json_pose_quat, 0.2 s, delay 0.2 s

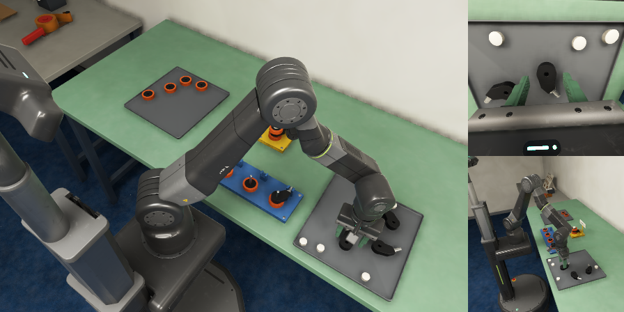R 335 -444 52, 0 0 -100, -10 100 0, 57. Base. Camera -233 -420 982, 52 35 -78, 57 -82 1
{"arm": {"position": [0.335, -0.444, 0.052], "rotation": [0.000, 0.049, -0.999, -0.002], "gripper": 0.057}, "base": [0.000, 0.000, 0.000]}

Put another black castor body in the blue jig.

{"arm": {"position": [0.335, -0.444, 0.020], "rotation": [-0.001, 0.049, -0.999, 0.001], "gripper": 0.024}}
